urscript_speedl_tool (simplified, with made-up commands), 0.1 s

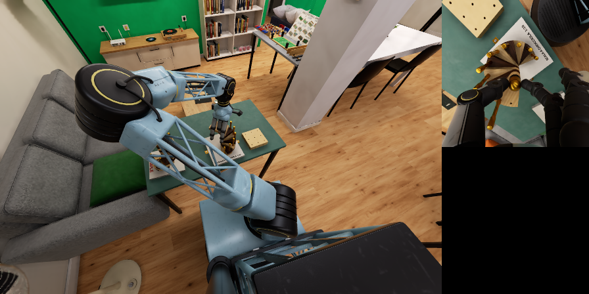R 13 663 591, 0 100 0, -39 0 -92, 23, tips 0 -25 176, 30 95 176, 0 22 179, -30 95 176. Base. Camera 1638, 0 83 56, 100 0 0

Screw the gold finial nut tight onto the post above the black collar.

speedl(in_tool([-0.004, 0.000, -0.005, 0.00, 0.00, 0.00]), a=5)
rq_move(217)
set_thumb([0.000, -0.013, -0.002])
set_index([0.000, 0.000, 0.000])
set_middle([0.000, 0.009, -0.002])
set_ring([0.000, 0.000, 0.000])
set_base([0.000, 0.000, 0.00])
